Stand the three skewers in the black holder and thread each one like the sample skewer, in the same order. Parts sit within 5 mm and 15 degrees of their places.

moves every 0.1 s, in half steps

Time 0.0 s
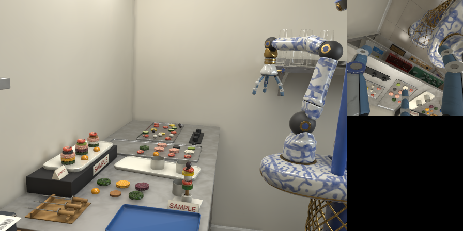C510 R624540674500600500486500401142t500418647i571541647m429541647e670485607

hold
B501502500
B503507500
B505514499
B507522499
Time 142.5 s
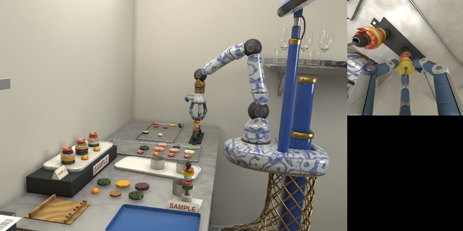C510 R537587708500600500495501600033t500477647i522513647m479512647e601483679

Rt500499500i501501500m499501500
R500500500t500498500i502501500m498501500
Rt500498500i502501500m498501500
Rt500495500i504502500m497502500
Ri502501500
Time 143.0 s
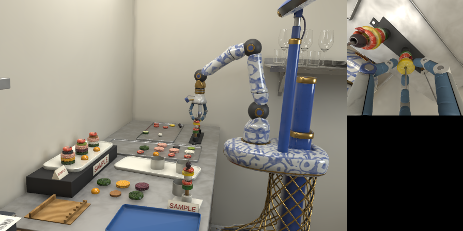C510 R537587708500600500495500600040t500473647i525515647m476514647e601483679

R500486500
R500454500
R495430505
R483422517500502500500
R465446534500504500500
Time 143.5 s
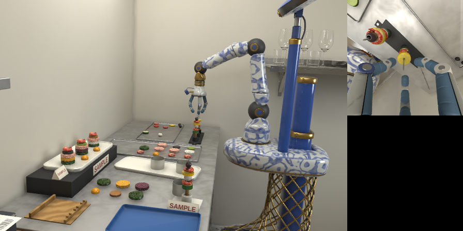C510 R535574710500600500496500600044t500470647i526515647m474515647e605482678

R448492554500506500500
R438528564500506498500
R435540566500506500500
R437542566500506502500
R439544566502508502500
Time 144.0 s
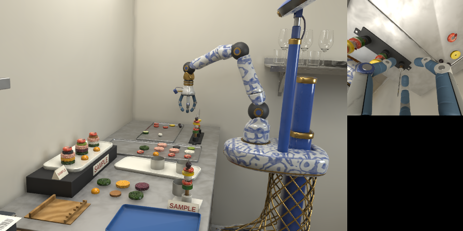C510 R519579726500600499501501600044t500470647i526515647m474515647e584489685

R437544566502508500500
R435544566502506500500
R437544566502506502500
R437544566502506502500e440560552
R438544564502506502500
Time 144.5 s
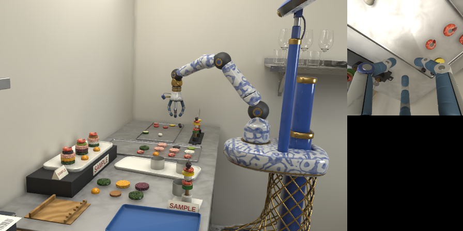C510 R502591744501600499508501600044t500470647i526515647m474515647e564504697

R435544566502506502500
R440540561502506502500
R453534548500506502500
R470522533
R487510516
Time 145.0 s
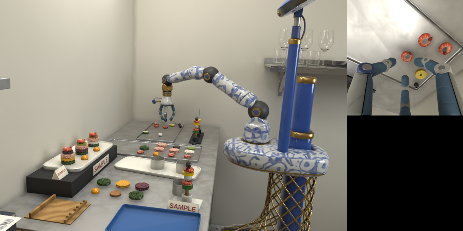C510 R489601758501600498513502599044t500470647i526515647m474515647e552524710

R497502504502500502500
hold
hold
R500528500
R500554498
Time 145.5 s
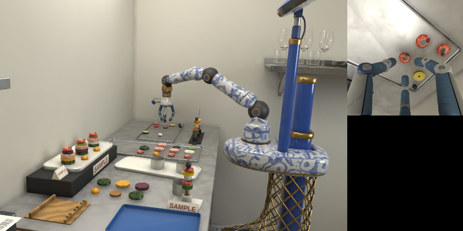C510 R488602759499600499513501599044t500470647i526515647m474515647e551524710

R500558498
R500546500
R500526500
hold
hold
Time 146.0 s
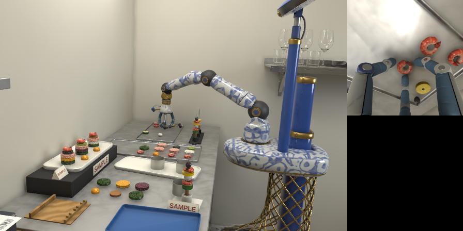C510 R488614759500600499513501599044t500470647i526515647m474515647e550527710

R500500500t500503500i497498500m503498500
Rt500506500i495497500m505497500
hold
Rt500506500i495497500m505497500
Rt500506500i495497500m505497500
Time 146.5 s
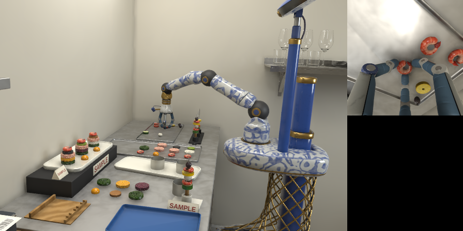C510 R488614759500600499513501599033t500476647i521513647m479512647e550527710

Rt500501500i498498500m503498500
Rt500503498i495497497m505497497
Rt500506497i492495496m508495496
R500494498
R503464496i493496497
R510432492
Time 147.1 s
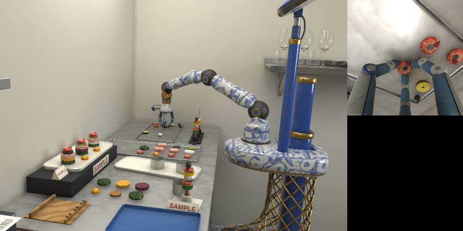C510 R488610758500600499513501599029t500477647i520511646m480511647e551526710

R530422471
R550426450
R562434436
R567442433
R567444431
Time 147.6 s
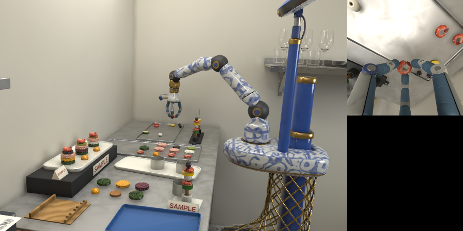C510 R501591745499600500513500599029t500478647i520511646m480511647e564503697

R567444431
R567444431
R567444431
R569444431
R569446431
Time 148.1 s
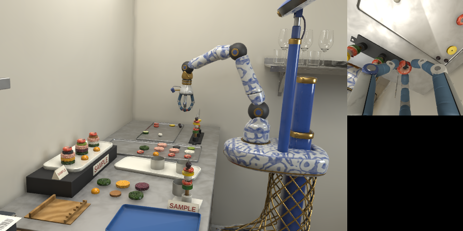C510 R520576726499600500513500599029t500478647i520511646m480511647e586487684

R567446431
R565446432
R555454443
R542464457
R523480476
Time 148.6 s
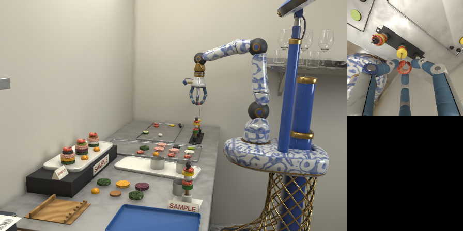C510 R534563710499600500513500599029t500478647i520511646m480511647e609482677

hold
hold
hold
R500522500
R498546502
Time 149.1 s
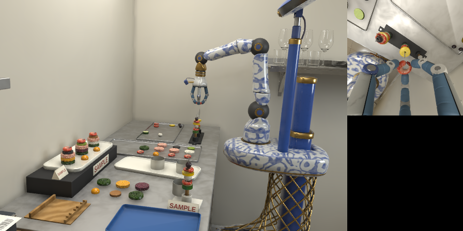C510 R536564708500600500512500599029t500478647i520511646m480511647e610482677

R498548502
R500542500
R500540500
R500542500
R500550500
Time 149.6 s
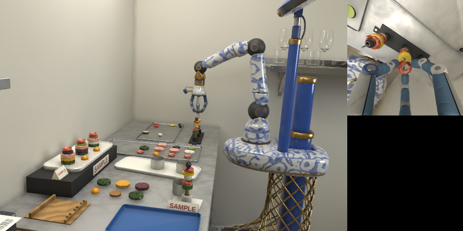C510 R536577709500600499513501599029t500478647i520511646m480511647e605482678

R502554500t500504498i496497498m505497498
R502538500t500501499i498499499m502499499
R500516500t500499500i501500500m499500500
Rt500499500i501501500m499501500
R500500500t500498500i502501500m498501500
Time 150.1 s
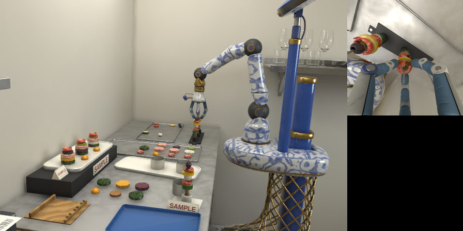C510 R536585709500600499513501599032t500476647i521512647m479512647e601483679

Rt500498500i502501500m498501500
Rt500497500i503502500m497502500
Ri502501500
R500476500t500498500
R500444500t500501500i499499500m501499500
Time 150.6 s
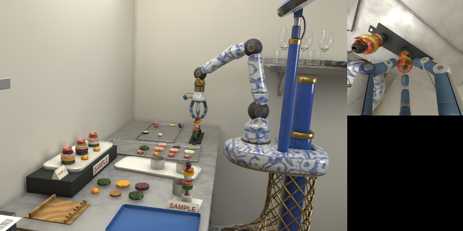C510 R536583709500600500513501599039t500473647i524514647m476514647e603483678

R497424508t500505500i496498500m505497500
R490416521500496498500
R477438547499492496500t500501500i499500500m501499500
R467472573499488494500t500504499i494497498m505497498
R458504586499484494500t500502500i498499500m501499500
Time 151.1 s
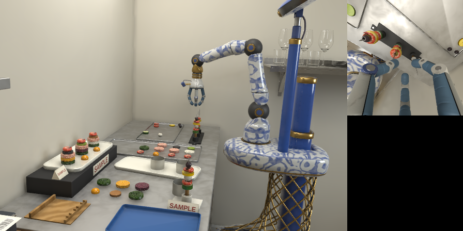C510 R532566718502600499507501600030t500477646i520512646m480511646e600483680

R458524588499482494500t500503499i496498499m504498499
R463540583499482494500t500500501i501500501m499501501
R466554579501484496500
R466560575501484496500
R467562573501482494500
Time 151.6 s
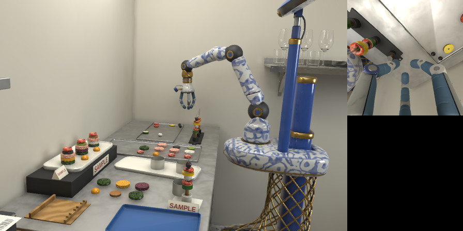C510 R522577741508600498491503600027t500479647i519511647m481511647e577493691

R465562573501482496500
R465562573501484496500
R467562573501484496500
R467562573501484496500
R470554564501486496500
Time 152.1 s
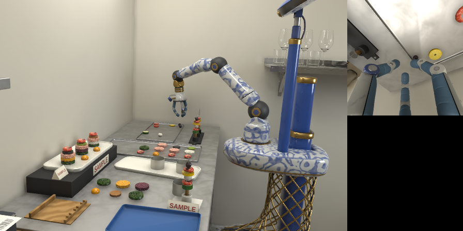C510 R513594761514599499475505597027t500479647i519511647m481511647e561510707

R477544551500488498500
R487526530500492498500
R496510511
hold
hold
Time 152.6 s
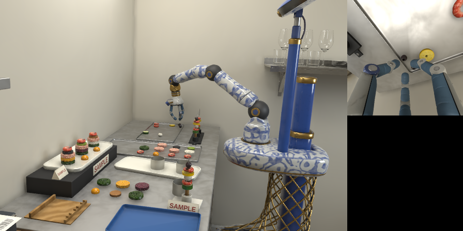C510 R510601768516599499470505595027t500479647i519511647m481511647e557520713

R506526499
R512552500
R510556502
R504548501
R500526500
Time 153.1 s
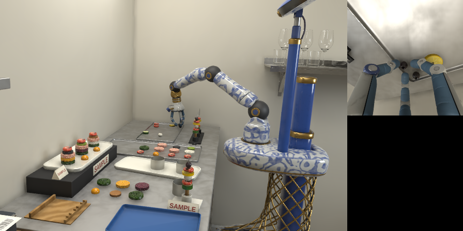C510 R511612768516599499470505595027t500479647i519511647m481511647e556522714

R500508500
hold
Rt500504500i497499500m503498500
Rt500506500i496498500m505497500
Rt500506500i495497500
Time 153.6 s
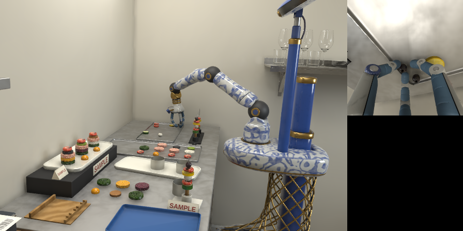C510 R511613768516599500470505595022t500482647i517510647m483510647e555522714

Rt500506500i495497500m505497500
Rt500501499i495497500m501499499
Ri495497500m500499499
Ri495497500
Ri495497499
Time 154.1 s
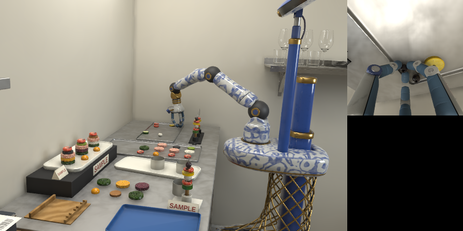C510 R511613768516599500470505595015t500483647i510506647m484510647e555522714

Rt500503499i498499499m503498499
Rt500506497i495497496m508495496
hold
Rt500505498
Ri496498498
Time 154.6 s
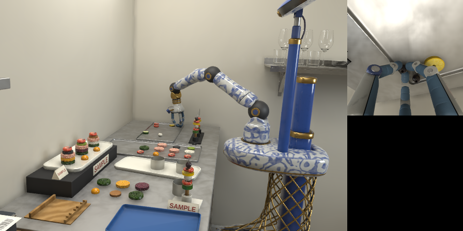C510 R511613768516599500470505595012t500485646i508505646m485509646e555522714

hold
Rm506496497
R500494498
R499464496
R500434490
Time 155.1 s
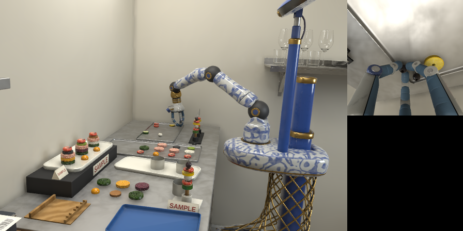C510 R511610768516599500470505595012t500485646i508505646m485509646e556521713

R510424465500502500500
R523426441500506500500
R531434426500508500500t500505498i496497498m507495497
R536442421500508500500t500506498i495497498
R537444419498506500500
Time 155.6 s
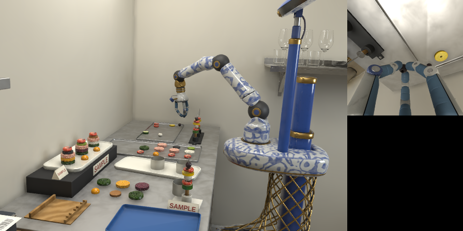C510 R517591752515599500474504597012t500485646i509505646m485509646e566503700

R537442415498506498500
R535444415498508498500
R535444417498508498500
R537444417498508498500
R537444417498508500500
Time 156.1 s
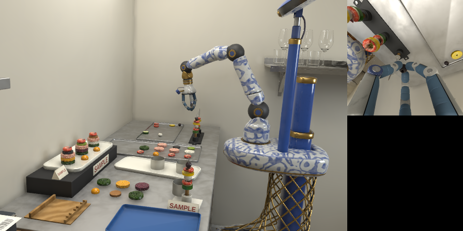C510 R527575729515599499481504598012t500485647i508505646m485509647e583489686

R535444417498508500500
R535446419498506498500
R528456432498506498500
R521466449
R513480472
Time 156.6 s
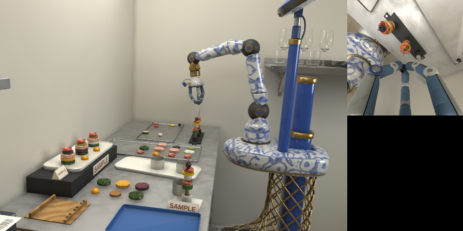C510 R535562710515599498486504599012t500485647i508505646m485509647e600483679

hold
hold
R498500500500502500500
R500500500
hold
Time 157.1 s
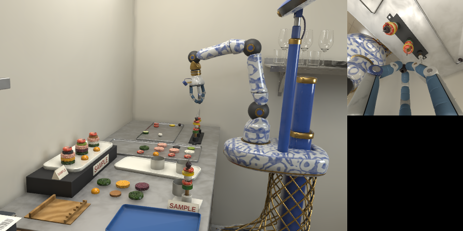C510 R536561708515599497487505599012t500485647i508505646m485509647e601483678

hold
hold
R496526501
R490552500
R492554501
R498548500500500500500
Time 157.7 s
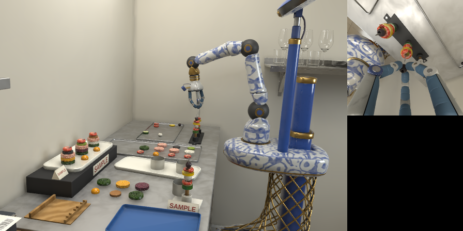C510 R535568708515599497487505599012t500485647i508505646m485509647e597484679

R502550500t499506497i496498498m508494496
R500554500t500504498i497498498m506496497
R500538500t500501499i499499499m502499499
R500516500t500499500i501500500m499500500
Rt500499500i501501500m499501500
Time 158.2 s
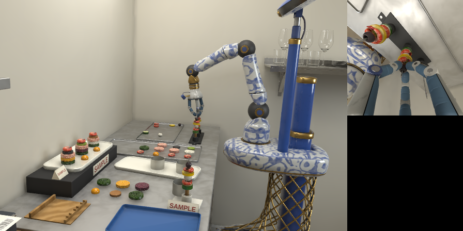C510 R535580709516599497487505599013t500484647i509505646m485509647e593485679

Rt500498500i502501500m498501500
Rt500498500i502501500m498501500
Rt500497500i503502500m497501500
Rt500498500i505503500m498500500
R498484500t500499500i505503500m500499500
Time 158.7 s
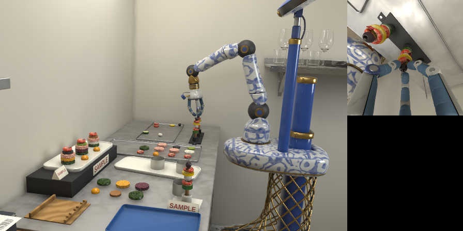C510 R535581709515599497487505599021t500480647i513507646m482511647e593485679

R492452501500502500500m502499500
R471444505502508502500t500496500i506504500m498501500
R437476511501520504500t500490500i510506500m493504500
R410512514503528505500t500486500i513508500m488507500
R402534515503530505500
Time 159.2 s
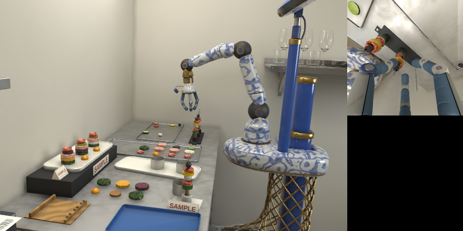C510 R525573710513599497497504600035t500474647i521513646m478512647e586487680

R404542513503530507500
R404544513503532507500
R402546513503530507500
R402546515505530507500i501500500
R404546515505530507500
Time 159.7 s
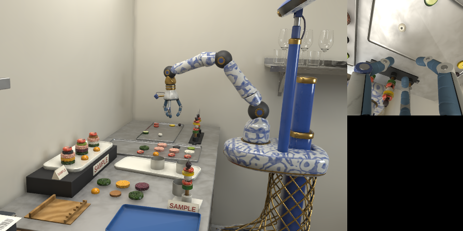C510 R495586714508600497529501596053t500466647i530517646m470517647e562501684

R404546515505530509500
R404546515505530509500
R402546515503532509500
R410544513503528507500
R425536513503524507500
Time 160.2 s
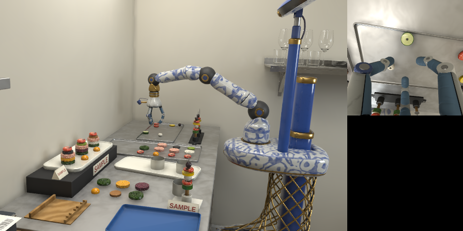C510 R469598718503600498554500584053t500466647i530517646m470517647e543525689

R450524509503516507500
R477512504
hold
hold
hold
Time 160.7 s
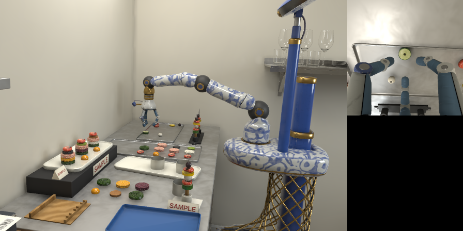C510 R463601719500600499560501580053t500466647i530517646m470517647e539534691

R500500500500502500500
R500512500
R500538500
R500554500
R500554500
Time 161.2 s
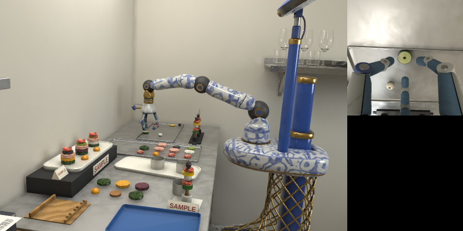C510 R463609719500600499561500579053t500466647i530517646m470517647e538536691

R500540500
R500518500
hold
Rt500503500i498499500m502499500
Rt500508500i494496500m507496500
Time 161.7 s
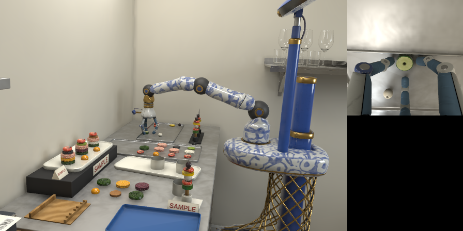C510 R463614719500600499561501579051t500467647i529517646m471517647e538537691

Rt500513500i490494500m511494500
Rt500512500i490494500m511494500
Rt500501500i498499500m501499500
Rt500503498i496496497m502499498
R502500500t500504497i494494496m503498497
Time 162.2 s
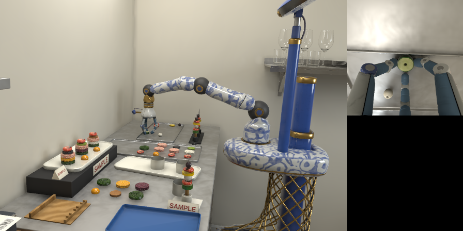C510 R463614719500600499561501579035t500474647i523515647m480512646e538537691

R504470501500498500500i494495497
R510434502t500508498i493494498m504497499
R539422507500494500500t500506499i496495499m501499501
R569430510500488500500t500505499i497494499m499501501
R587438513500484500500
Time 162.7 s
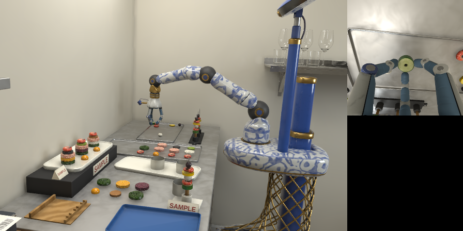C510 R473597721499600500555501583032t500476647i523515647m483510645e545521689

R595444515500482498500m499501500
R597448515500482498500i495493498
R599450516500482498500t500505498i494493497m501499499
R599450516498482498500m502499499
R597448515498482498500t500506498i493492497m503498499
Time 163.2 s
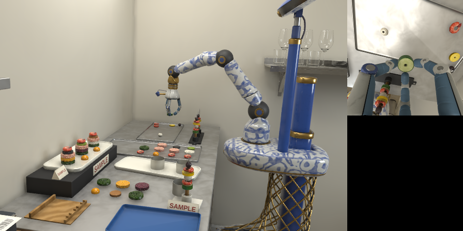C510 R500583725499600499540501592031t500476647i523515647m483510644e566498686

R597448515500482498500
R598450518501482496500
R596450517499482496500i494492497
R596450517500482498500
R597448515500482498500
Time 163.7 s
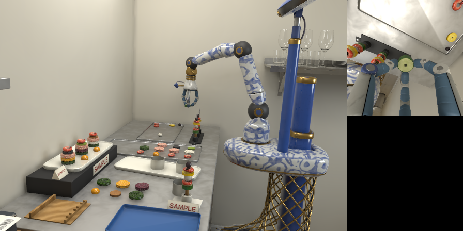C510 R527569729499600500523500597029t500476647i523515646m486508644e589486683

R595448515498482498500
R581458514498484498500
R563468511500488498500
R535480506
R512492502500498498500i495493498m498501501
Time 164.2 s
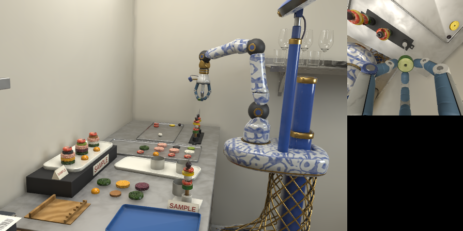C510 R543560732499600500513500599029t500476647i523515647m486508644e606482680

Rt500504498i497494498m497502501
hold
R500504500
R498526498
R496550497
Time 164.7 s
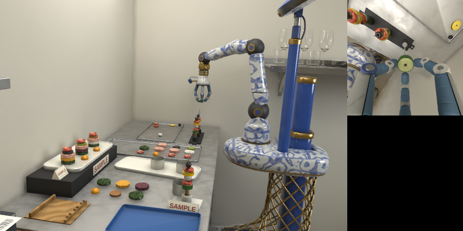C510 R543564732500600500513500599032t500475647i524514647m483510645e605482681

R498554498
R498548498
R500544500
R500548500
R500564500
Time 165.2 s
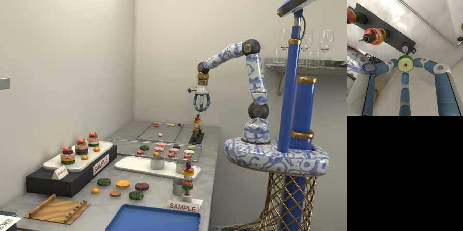C510 R543579731500600500513500599032t500475647i524514647m483510645e601483682

R500580500
R500584500t500505499
R500574500t500504499i496495499
R502546500t500502500i499498500
R502520500t500499500i501500500
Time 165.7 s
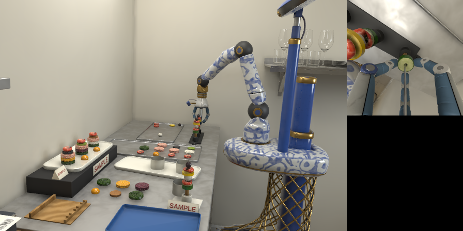C510 R543597731500600500513500599033t500475647i524515647m483510645e591486686

Ri501500500m499501500
Rt500498499i501501499m498501500
Rt500498499i502501499m497502500
Rt500494500i504502500m494504501
Rt500495500i504502500m493504501
